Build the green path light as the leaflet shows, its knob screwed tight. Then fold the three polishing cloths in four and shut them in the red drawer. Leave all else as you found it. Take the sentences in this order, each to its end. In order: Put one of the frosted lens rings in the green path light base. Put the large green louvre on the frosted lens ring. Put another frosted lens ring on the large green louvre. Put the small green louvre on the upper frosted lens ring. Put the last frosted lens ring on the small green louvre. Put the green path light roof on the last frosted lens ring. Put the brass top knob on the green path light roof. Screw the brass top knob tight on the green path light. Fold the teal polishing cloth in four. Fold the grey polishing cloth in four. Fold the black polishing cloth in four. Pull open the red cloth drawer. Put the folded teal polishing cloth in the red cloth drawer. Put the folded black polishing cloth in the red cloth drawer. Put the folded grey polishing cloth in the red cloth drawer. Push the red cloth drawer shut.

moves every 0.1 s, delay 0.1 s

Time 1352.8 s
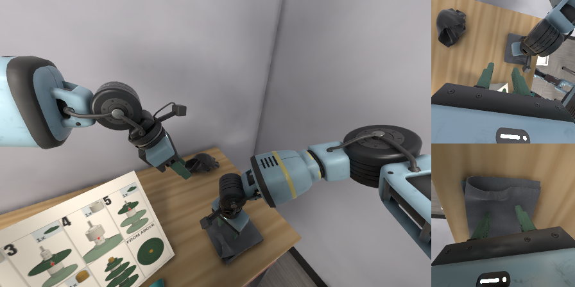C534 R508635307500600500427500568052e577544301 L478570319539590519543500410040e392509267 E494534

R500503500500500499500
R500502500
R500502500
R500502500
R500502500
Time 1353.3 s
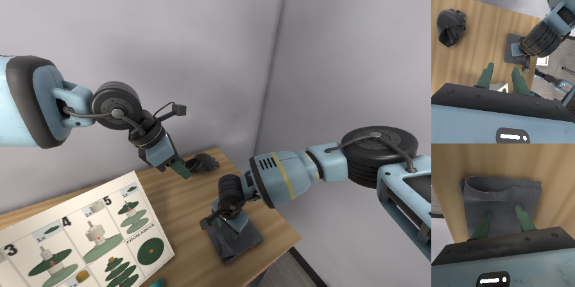C534 R508636307501600500427501568052e576545301 L478570319539590519543500410040e392509267 E494534

R500502500
R500503500
hold
R500502500
R500502500
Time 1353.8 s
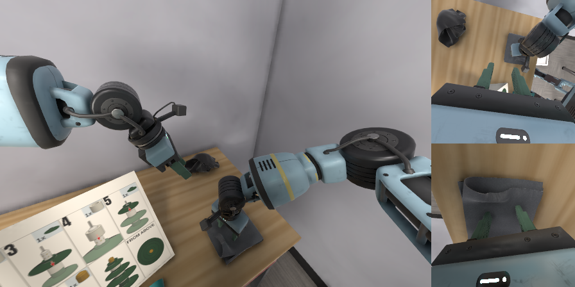C534 R508637307501600500427501568052e576546302 L478570319539590519543500410040e392509267 E494534

R501503500
R500500500
hold
hold
hold
hold
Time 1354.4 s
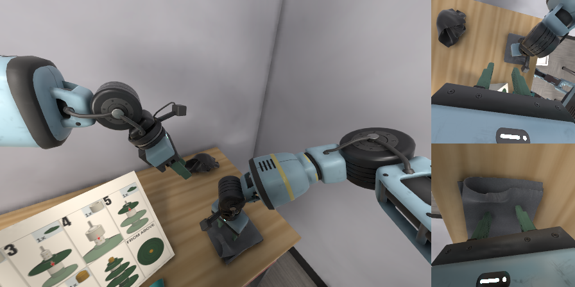C534 R508637307501600500427501568052e576546302 L478570319539590519543500410040e392509268 E494534

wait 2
R498501497
R497501494
R496501493
R496501493500499500500
R496501493
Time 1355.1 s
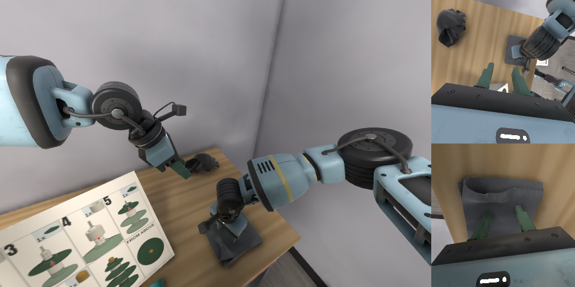C534 R507637305501600500427500568052e575546302 L478570319539590519543500410040e392509267 E494534

R496501493
R495501494
R495501494
R496501493
R496501493
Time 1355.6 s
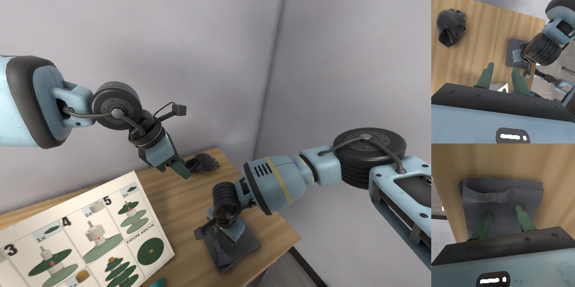C534 R504637302501600500427500568052e573546302 L478570319539590519543500410040e392509267 E494534

R496501493
R495501493
R495501494
R496501494
R496501493
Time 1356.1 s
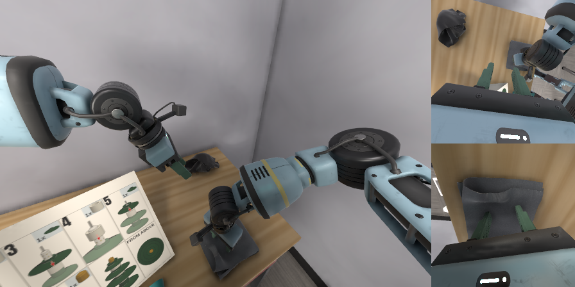C534 R502637298501600500426500568052e571547302 L478570319539590519543500410040e392509267 E494534

R495501493
R495501493
R496501493
R496501493
R496501493
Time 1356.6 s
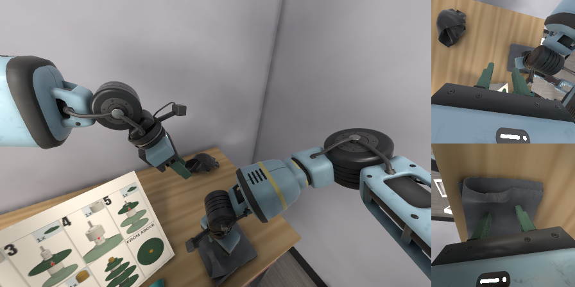C534 R500637295501600500426500568052e568547303 L478570319539590519543500410040e392509267 E494534

R495501493
R495501493
R496501493
R496501494
R496501494
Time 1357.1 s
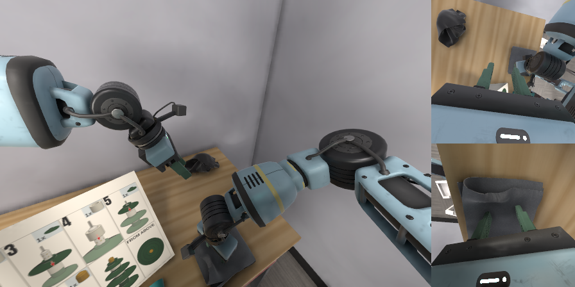C534 R498637292501600500426500568052e566548303 L478570319539590519543500410040e392509267 E494534

R496501493
R496501493
R495501493
R495501493
R496501493
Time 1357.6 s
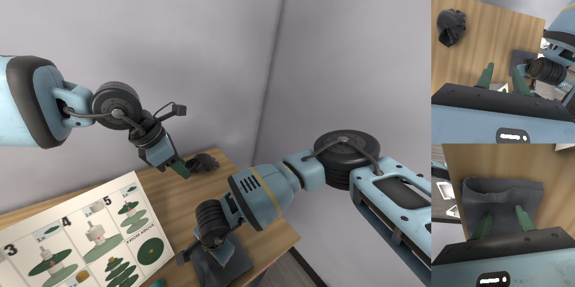C534 R495637288501600500426500568052e563548303 L478570319539590519543500410040e392509267 E494534

R496501493
R496501494
R496501494
R495501493
R495501493
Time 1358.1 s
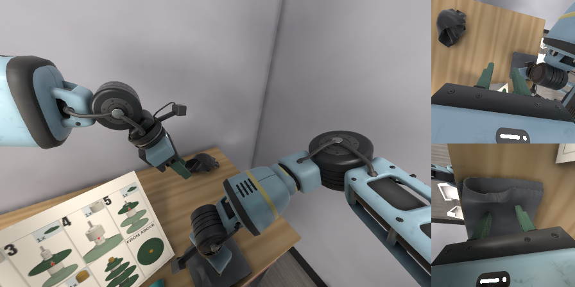C534 R493637285501600500426500568052e561549303 L478570319539590519543500410040e392509267 E494534

R496501493
R496501493
R495501493
R495501494
R496501494
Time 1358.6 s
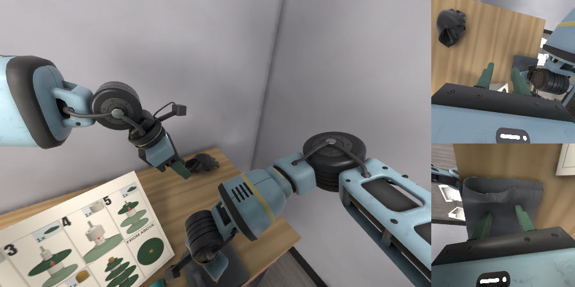C534 R491637282501600500426500568052e558549303 L478570319539590519543500410040e392509267 E494534

R496501493
R496501493
R496501493
R496501493
R495501493
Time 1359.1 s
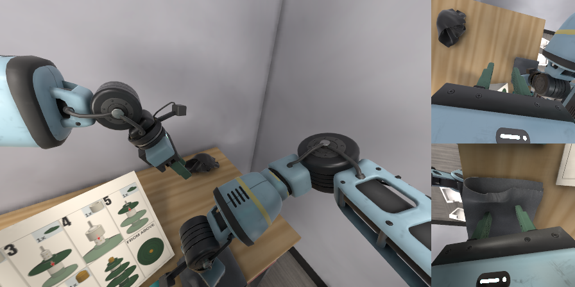C534 R489637278501600500426500568052e555550303 L478570319539590519543500410040e392509267 E494534

R495501493
R496501493
R496501493500500501500
R496501493
R496501494
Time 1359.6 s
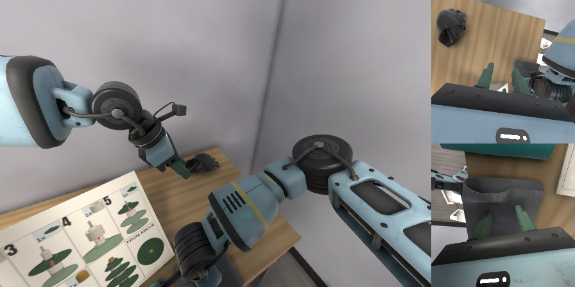C534 R487637275500600500426500568052e552551302 L478570319539590519543500410040e392509267 E494534

R495501494
R495501493
R496501493
R496501494
R495501494
